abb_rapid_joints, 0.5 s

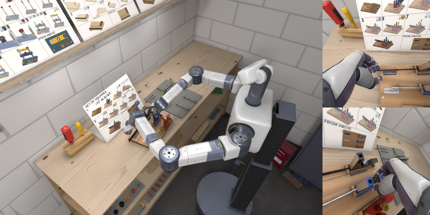R joints 88 9 -102 76 59 -98 122, 624 -54 92, 0 0 -100, 58 -81 0, 6, tips 14 33 124, 15 63 125, 7 43 68, -10 40 60, -21 39 54. L joints 86 36 -88 76 76 -62 67, 690 154 147, -13 -40 -91, -94 -25 24, 18, tips 15 -31 124, 21 -64 125, 4 -63 125, -12 -64 122, -27 -66 110. Torso joints 729. Base. Camera 172 970 1253, 26 -67 -70, -93 -36 -1
T_ROB_R: MoveAbsJ [88.0,9.0,-101.5,75.8,59.4,-97.8,122.5], vmax, fine, tool0;
T_ROB_R: g_MoveTo 5.8;
T_ROB_R: Set_thumb [13.9,32.5,124.0];
T_ROB_R: Set_index [15.2,63.4,125.0];
T_ROB_R: Set_middle [6.9,43.2,67.5];
T_ROB_R: Set_ring [-9.8,40.2,59.9];
T_ROB_R: Set_little [-21.3,39.4,54.0];
T_ROB_L: MoveAbsJ [86.3,36.1,-88.0,76.5,76.0,-61.7,67.3], vmax, fine, tool0;
T_ROB_L: g_MoveTo 17.9;
T_ROB_L: Set_thumb [14.8,-30.6,124.2];
T_ROB_L: Set_index [20.8,-63.6,125.4];
T_ROB_L: Set_middle [3.6,-63.4,125.1];
T_ROB_L: Set_ring [-12.2,-63.6,121.9];
T_ROB_L: Set_little [-27.2,-65.8,109.7];
Set_torso [728.6];
Set_base [0.0,0.0,0.0];

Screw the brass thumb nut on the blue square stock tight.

T_ROB_R: MoveAbsJ [91.1,23.8,-105.6,93.0,51.7,-67.2,84.9], vmax, fine, tool0;
T_ROB_R: g_MoveTo 10.3;
T_ROB_R: Set_thumb [13.9,29.5,124.0];
T_ROB_R: Set_index [15.3,64.2,124.9];
T_ROB_R: Set_middle [6.9,43.3,68.5];
T_ROB_R: Set_ring [-9.9,40.4,61.0];
T_ROB_R: Set_little [-21.1,39.3,55.1];
T_ROB_L: MoveAbsJ [86.2,36.2,-88.0,76.4,76.1,-61.7,67.2], vmax, fine, tool0;
T_ROB_L: g_MoveTo 18.3;
T_ROB_L: Set_index [20.8,-64.4,125.1];
T_ROB_L: Set_little [-27.2,-66.0,109.8];
Set_base [0.0,-0.1,0.0];
